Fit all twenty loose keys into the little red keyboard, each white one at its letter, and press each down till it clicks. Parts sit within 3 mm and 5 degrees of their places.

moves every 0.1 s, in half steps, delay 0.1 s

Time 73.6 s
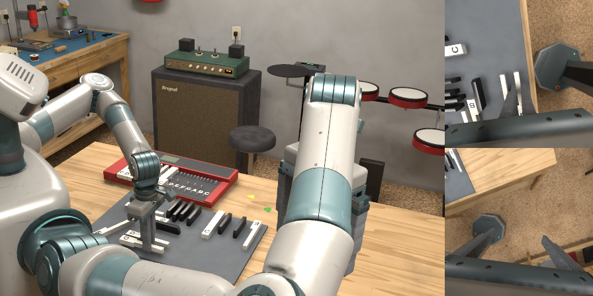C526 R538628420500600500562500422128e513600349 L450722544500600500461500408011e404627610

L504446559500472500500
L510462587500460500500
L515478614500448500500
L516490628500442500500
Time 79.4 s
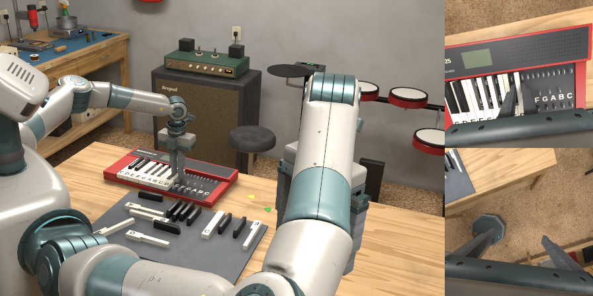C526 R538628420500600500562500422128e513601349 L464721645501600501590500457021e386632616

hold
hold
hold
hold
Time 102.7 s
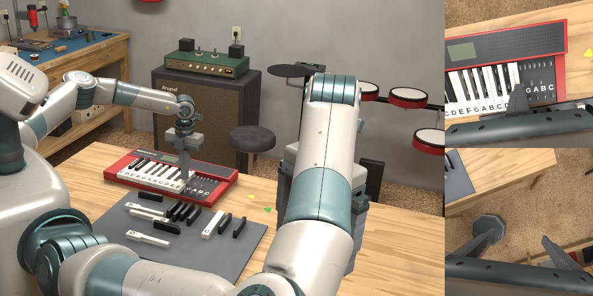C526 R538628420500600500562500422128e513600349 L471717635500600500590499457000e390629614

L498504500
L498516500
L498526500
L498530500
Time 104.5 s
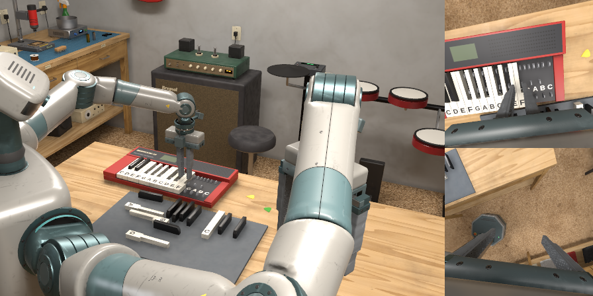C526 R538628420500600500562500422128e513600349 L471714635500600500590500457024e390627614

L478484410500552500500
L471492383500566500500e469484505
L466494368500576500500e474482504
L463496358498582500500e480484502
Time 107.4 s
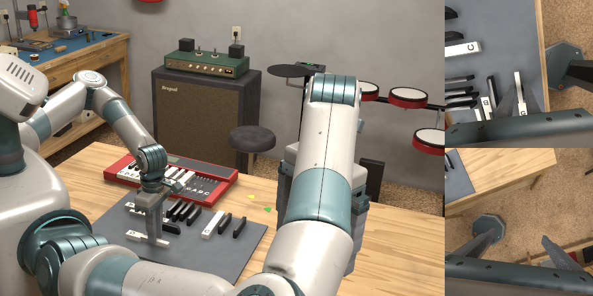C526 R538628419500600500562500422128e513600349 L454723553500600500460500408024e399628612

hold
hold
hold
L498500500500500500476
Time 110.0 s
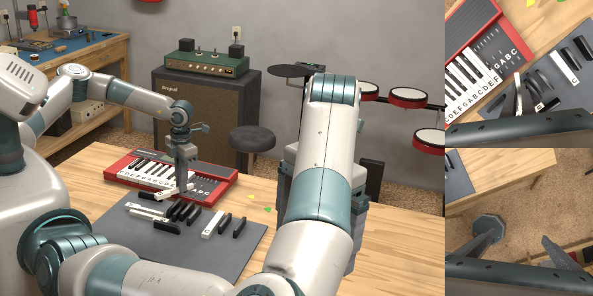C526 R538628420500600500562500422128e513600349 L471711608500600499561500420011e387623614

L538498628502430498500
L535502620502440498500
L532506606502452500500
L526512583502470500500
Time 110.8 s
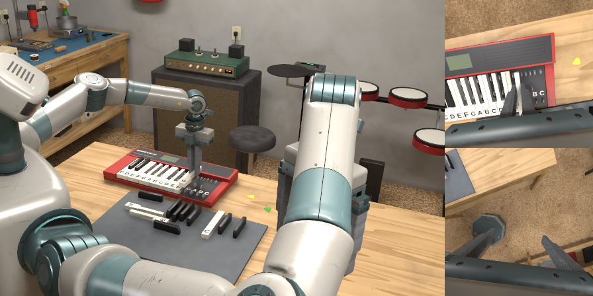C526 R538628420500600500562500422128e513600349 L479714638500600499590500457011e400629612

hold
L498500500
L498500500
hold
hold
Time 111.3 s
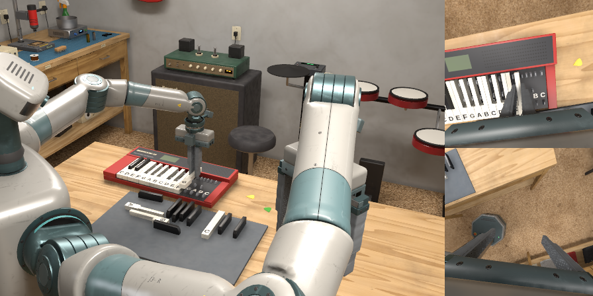C526 R538628420500600500562500422128e513600349 L479715638500600500590500457011e400630611

L498504500
L498512500
L498518500
L498522500
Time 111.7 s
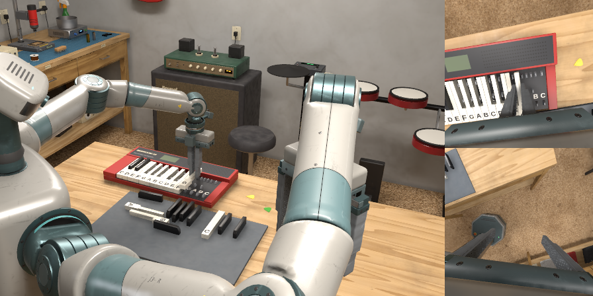C526 R538628420500600500562500422128e513600349 L480716638500600500590500457011e400630611

L498524500
L498526500
L498528500
L498530500
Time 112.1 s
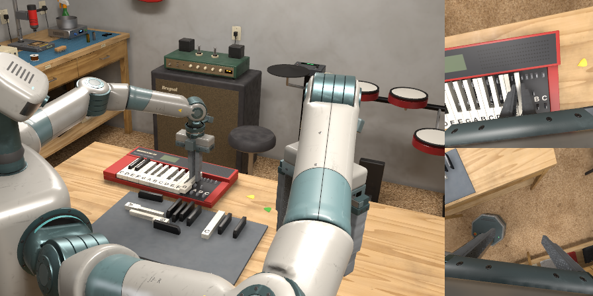C526 R538628420500600500562500422128e513600349 L480720638500600500590500457011e401633611

L498526498
L498526500
hold
L498524500
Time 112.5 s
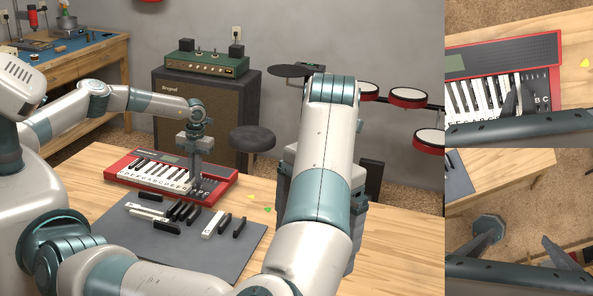C526 R538628419500600500563500422128e513600349 L479721638500600500590500457011e401634611

L498510500
L498496500
L498492500
hold
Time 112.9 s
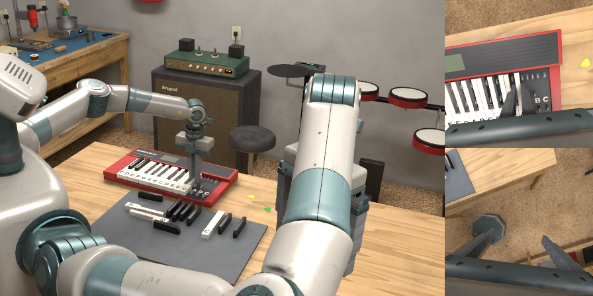C526 R538628420500600500562500422128e513600349 L479721638500600500590500457011e401634611

hold
hold
hold
hold
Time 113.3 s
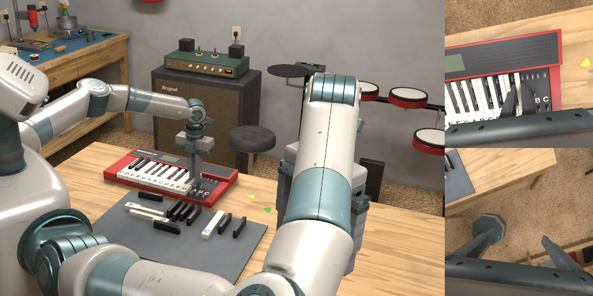C526 R538628420500600500562500422128e513600349 L479721638500600500590500457011e401633611

L500492498500500498510
L500492498500500498505
hold
hold
L496486500e510488497
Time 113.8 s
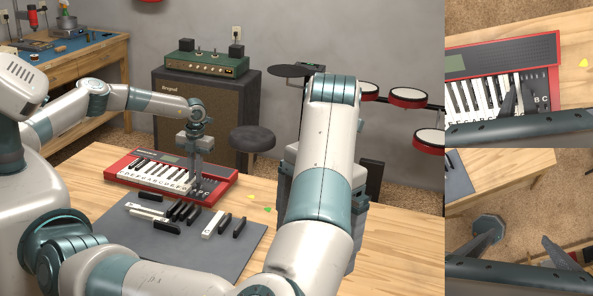C526 R538628419500600500562500422128e513600349 L480720638500600500590500457016e400633612

L496462500e506480499
L494444497500504500507e502468498
L487444493500512500500e490474503
L471458485500528500500e477476508
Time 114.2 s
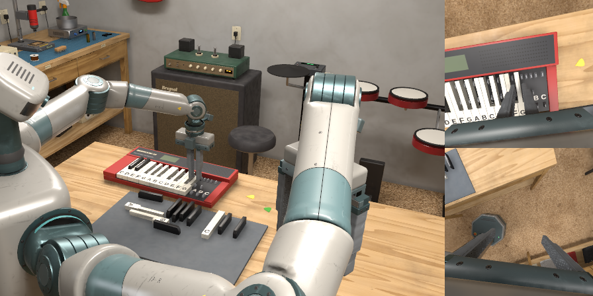C526 R538628420500600500562500422128e513600349 L480716638501600500590500457023e400630612

L456472476500548500500e458482514
L441484466500568500500
L430490459500582500500
L424494457498590500500
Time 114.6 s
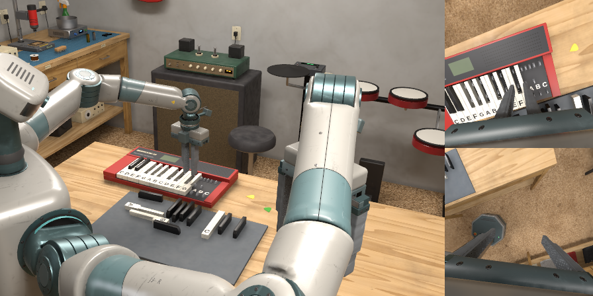C526 R538628420500600500562500422128e513601349 L475711635500600501579500439023e393626613

L422496454498592500500
L422498454498592502500
L422500452500592502500
L420500452500594502500
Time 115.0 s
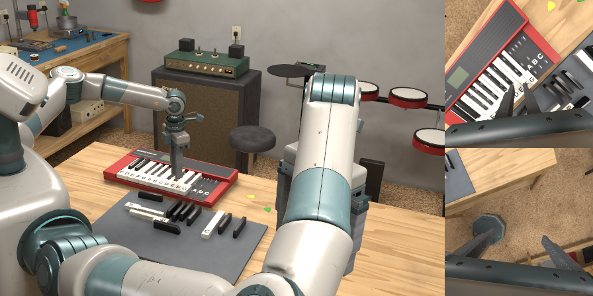C526 R538628420500600500562500422128e513601349 L463710628501600500540500408023e380625616

L420498452500594500500e427500507
L424500455498586500500e429502505
L430504457498570500500e442500502
L443510464498548502500e456506502
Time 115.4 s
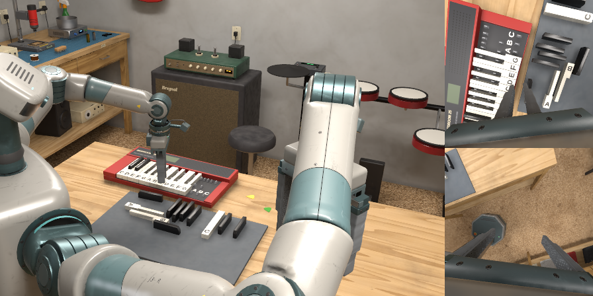C526 R538628420500600500562500422128e513600349 L451710620501600501490501400023e367626617

L456518474498530502500
L471522483498516502500
L483522490
L492518495
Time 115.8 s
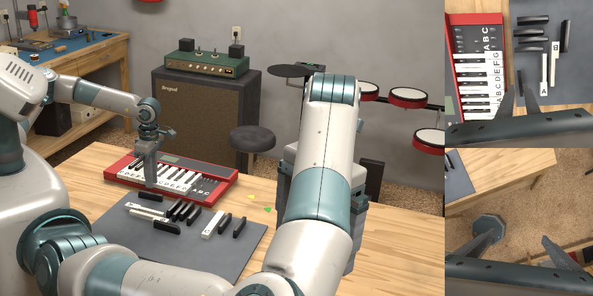C526 R538628420500600500562500422128e513600349 L444713615500600500468500405023e360627617

hold
hold
L498500500
hold
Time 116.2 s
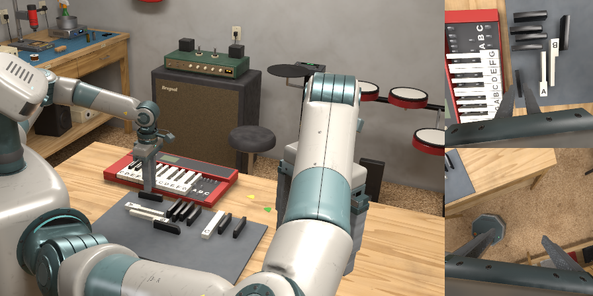C526 R538628420500600500562500422128e513600349 L443715615500600499467499405023e360628618

hold
L498508500
L498518498500502498500
L498528498
L498530498
L498524500
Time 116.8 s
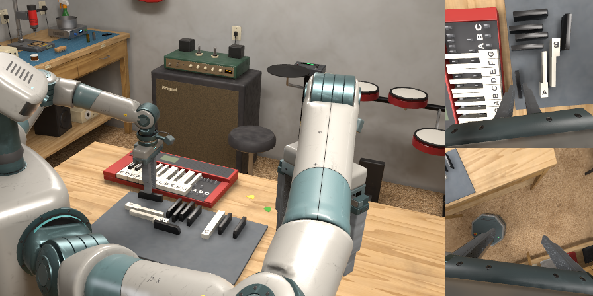C526 R538628420500600500562500422128e513600349 L443718615500600500467500406023e360629618

L498518500
L498510500
L498506500
hold
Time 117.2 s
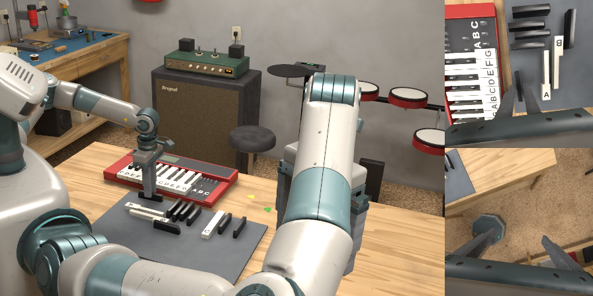C526 R538628420500600500562500422128e513600349 L443721615500600499467500406023e360631618

hold
hold
L498498498502500500477
hold
hold
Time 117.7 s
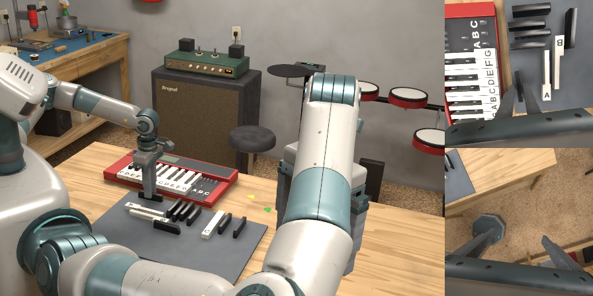C526 R538628420500600500562500422128e513600349 L443722615501600500467500406023e360631618

L498498500
hold
hold
hold
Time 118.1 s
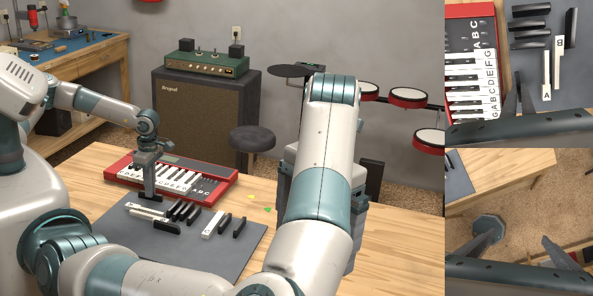C526 R538628420500600500562500422128e513600349 L443722615500600500467501406011e360631618

hold
L498466500
L498436500500498500500
L497418508500492500500e492466497
L496426516498480500500e494468497
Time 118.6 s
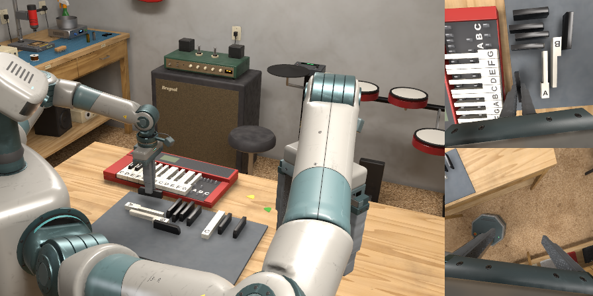C526 R538628420500600500562500422128e513600349 L443716615501600500467501406011e360629618

L497444536498460500500e496476498
L495460554500442500500e498484498
L493476570500424502500e504490498
L492488580500414502500
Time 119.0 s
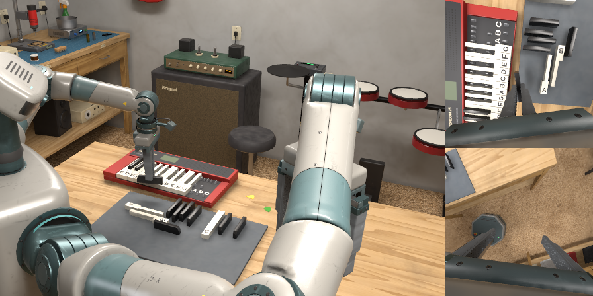C526 R538628420500600500562500422128e513600349 L442708620500600500488500401011e358625617

L492494584500410500500
L492498586502408500500
L492498586502406500500
L492498588502406500500
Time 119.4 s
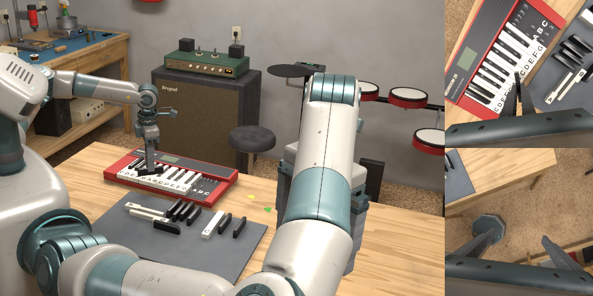C526 R538628420500600500562500422128e513600349 L441707634500600499537499407011e358625617

L492498588502406500500
L492500586502410500500e524500500
L493502578502422500500e528502501
L493506570502440500500e530504501
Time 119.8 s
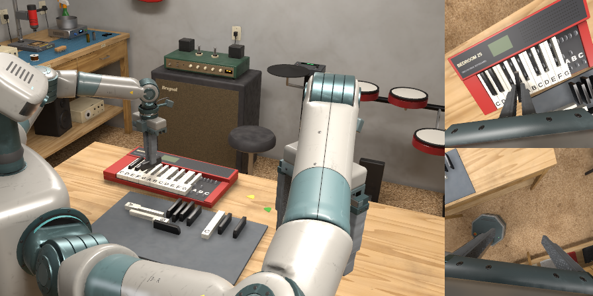C526 R538628420500600500562500422128e513600349 L440707648500600499578500437011e361626617

L495512554502460500500e526508500
L496516540502476500500
L496518522
L497516510
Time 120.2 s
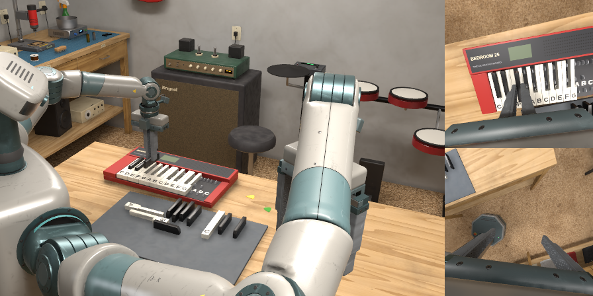C526 R538628420500600500562500422128e513600349 L439709656500600500590500457011e364626617

L498512502
hold
hold
hold
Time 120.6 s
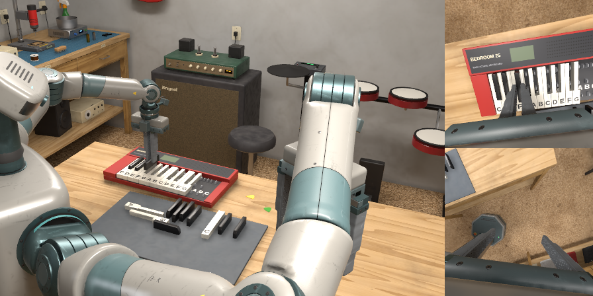C526 R538628420500600500562500422128e513600349 L439711657500600500591500457011e365627618

hold
L498506500
L498514500
L498520500
L498522500
L498524498
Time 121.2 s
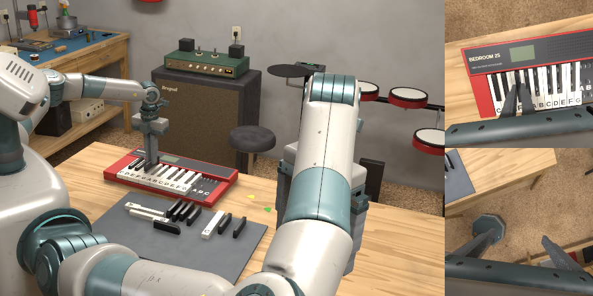C526 R538628420500600500562500422128e513600349 L439713657500600500590500457011e365628618

L498526498
L498528498
L500530498
L498526500
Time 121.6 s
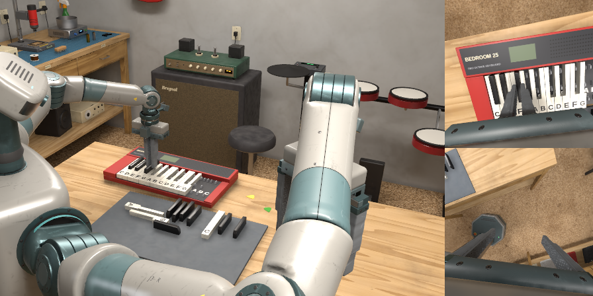C526 R538628420500600500562500422128e513600349 L439717657500600500590500457011e366630618

L498524498
hold
L498522500
L498508500
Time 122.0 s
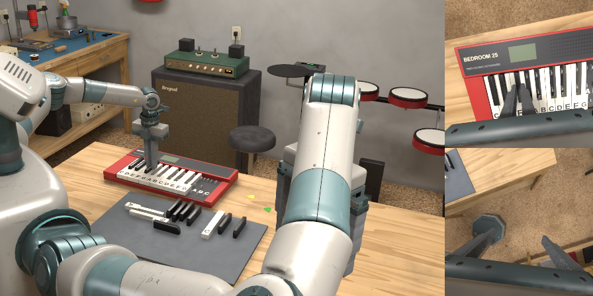C526 R538628419500600500563500422128e513600349 L439718657500600501590500457011e366631618

L498494500
L498492500
hold
L498490498
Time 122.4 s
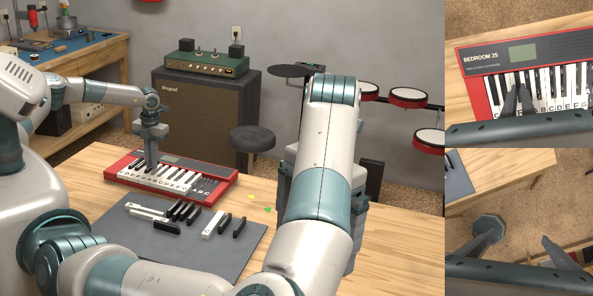C526 R538628420500600500562500422128e513600349 L439718657500600500590500457011e366631618

hold
hold
hold
L498492498500500498510
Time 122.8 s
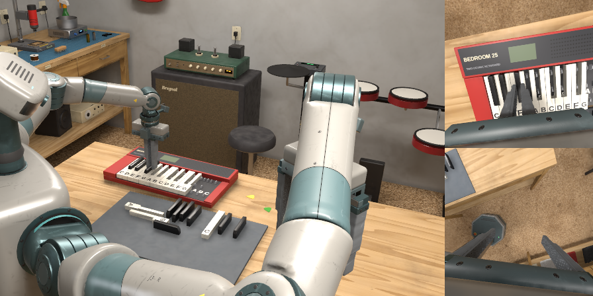C526 R538628420500600500562500422128e513600349 L439718657500600500590500457011e366631618

L498492498500500500505
hold
hold
L498488500
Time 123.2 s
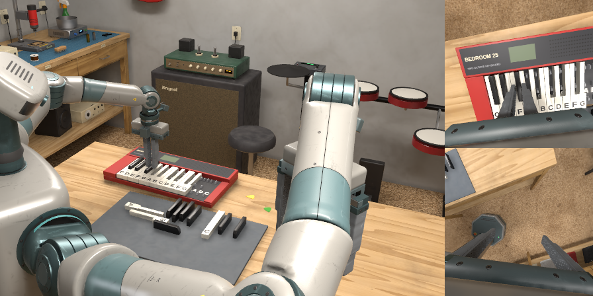C526 R538628419500600500562500422128e513600349 L439717657500600500590500457016e365630618

L498462500
L499450492500504498504
L500458480500512498500
L500478456500530500500
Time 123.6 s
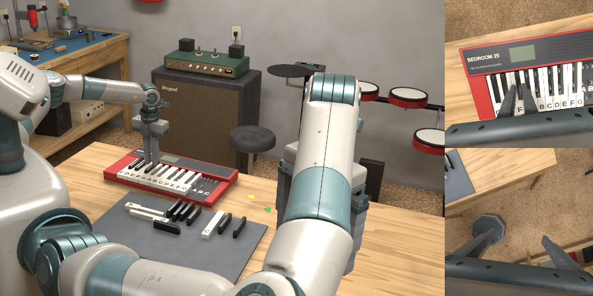C526 R538628420500600500562500422128e513600349 L439713657500600500590500457020e365629618

L505490428500552500500e484486498
L507496402500572500500
L509498382500586500500
L510498370498592500500
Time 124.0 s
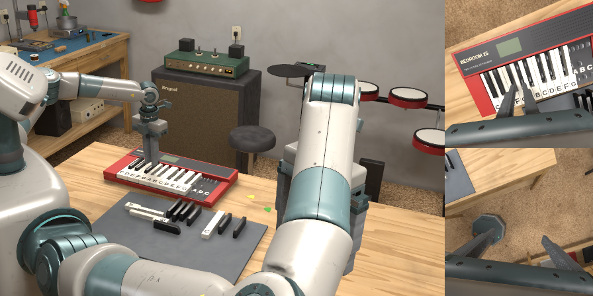C526 R538628420500600500562500422128e513600349 L440710648500600501578500438020e362627617

L509498366498596502500
L509498364498598502500
L509498364498598500500e512492499
L511498364498598500500
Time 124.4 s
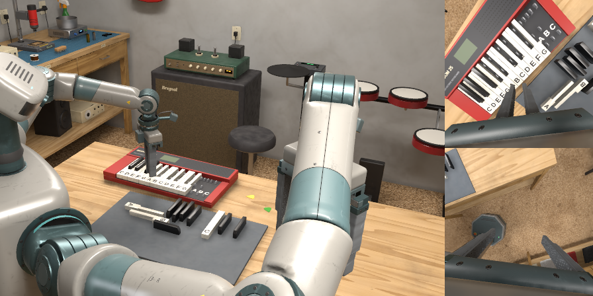C526 R538628420500600500562500422128e513600349 L442710628500600501537501407020e359626617

L509498364498598500500
L508502370498590500500
L507506382498572500500
L507518402498552500500
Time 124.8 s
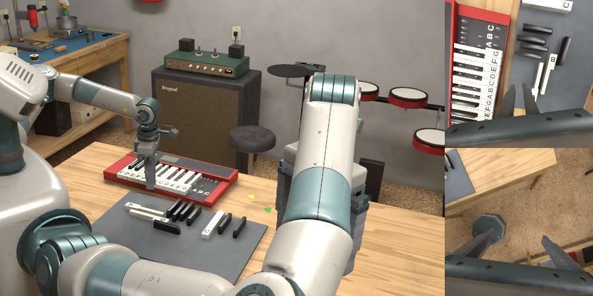C526 R538628420500600500562500422128e513600349 L445710607500600501485501401020e362625617

L505528426498532500500
L503534452498518500500
L500534474e520510500
L497526490
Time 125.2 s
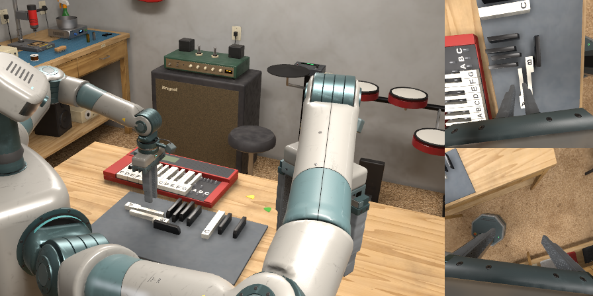C526 R538628420500600500562500422128e513600349 L446714593500600500462500408020e367626617

L496516496
hold
hold
hold
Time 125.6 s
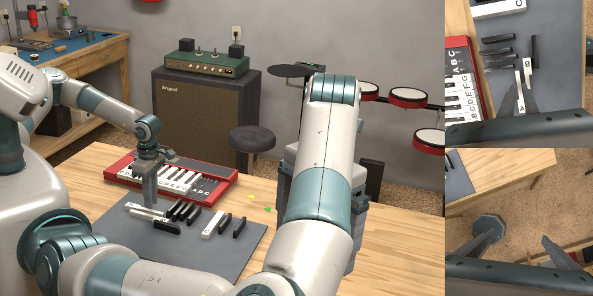C526 R538628420500600500562500422128e513600349 L446717592500600500461500408020e368627617

L498508500
L498516500
L498520500
L498518500
L498512500
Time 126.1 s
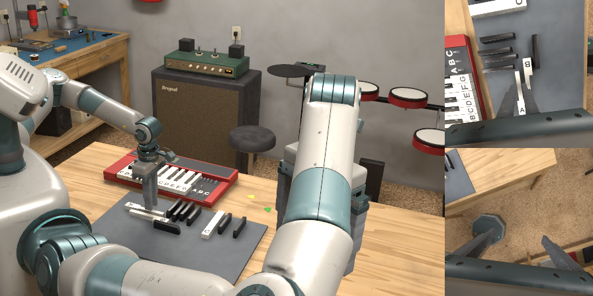C526 R538628420500600500562500422128e513600349 L446720592500600500461500408020e368628618

hold
hold
L498500500
hold
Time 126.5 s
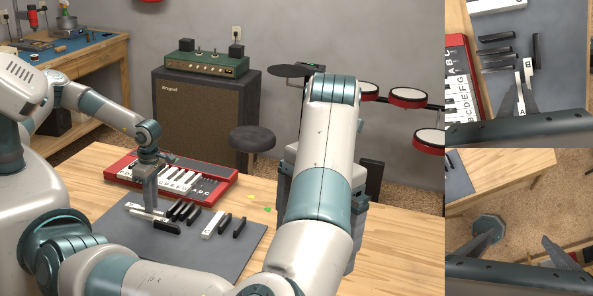C526 R538628420500600500562500422128e513600349 L446721592500600500461500408020e369629618

hold
hold
L498498502
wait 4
L498500502
hold
hold
hold
L498504500
L498512500
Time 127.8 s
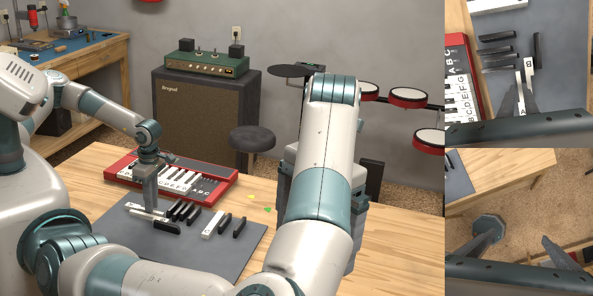C526 R538628420500600500562500422128e513600349 L446721592500600500461500408020e368629618

L498516500
L498518500
L498514500
L496510500
